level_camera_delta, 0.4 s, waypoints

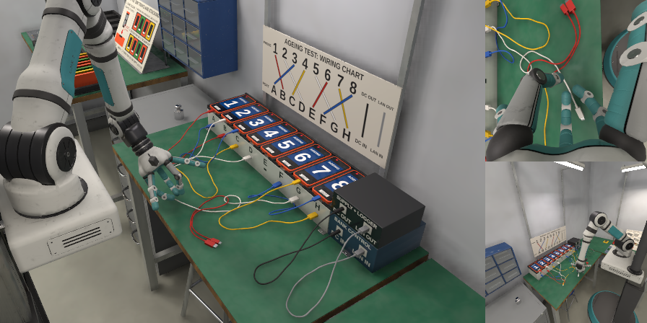R -203 804 1014, 56 76 -32, -66 64 39, 24, tips 0 -20 147, 112 -37 129, 12 16 147, -11 16 146, -113 -37 129. Base. Camera 861, -1 57 82, 100 1 0

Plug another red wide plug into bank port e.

R499500501500498501500t500500500i499500501m500500500r500500500l500500501 B500475500
